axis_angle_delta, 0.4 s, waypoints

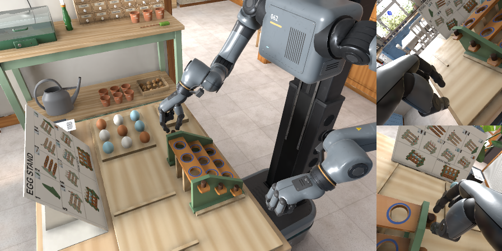R 546 -53 159, 2 18 -98, 94 -34 -4, 9, tips 15 29 123, 25 64 125, 6 45 64, -13 42 57. L 431 389 155, 13 -4 -99, -94 32 -13, 10, tips 17 -27 123, 25 -64 125, 6 -44 75, -13 -40 66. Base. Camera 840 681 812, -34 -69 -63, -89 45 -2

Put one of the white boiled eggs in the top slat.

right position: 1.9 -4.2 1.7; rotation: -0.17 -0.40 0.90 8.0; gripper: 2.9; thumb: 0.1 -1.4 0.0; index: 0.1 1.3 0.0; middle: 0.0 -0.1 1.0; ring: 0.0 -0.2 0.9
left position: 0.0 -0.1 0.0; rotation: 0.07 0.15 0.99 0.6; gripper: 1.0; thumb: 0.0 0.0 0.0; index: 0.0 -0.1 0.0; middle: 0.0 0.0 0.0; ring: 0.0 0.0 0.0
base: 0.0 0.0 0.0
